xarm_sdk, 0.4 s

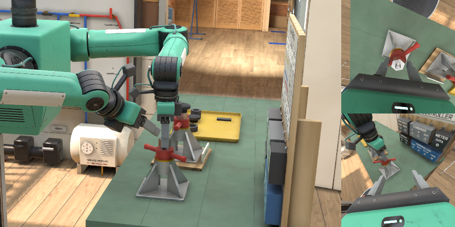R 446 -309 1134, 47 67 -58, 82 -57 0, 78. L 483 -86 1028, 1 1 -100, -10 100 1, 51. Camera 616 -1631 1559, -7 96 -28, 100 9 3
right.set_servo_cartesian([445.5, -309.2, 1134.2, -179.9, -54.6, 55.0])
right.set_gripper_position(604)
left.set_servo_cartesian([483.4, -85.8, 1027.7, 179.3, 0.4, -174.4])
left.set_gripper_position(391)

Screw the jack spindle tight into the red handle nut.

right.set_servo_cartesian([445.6, -309.4, 1134.4, -179.9, -54.6, 55.0])
left.set_servo_cartesian([482.9, -86.7, 1027.4, 180.2, 0.6, -122.3])
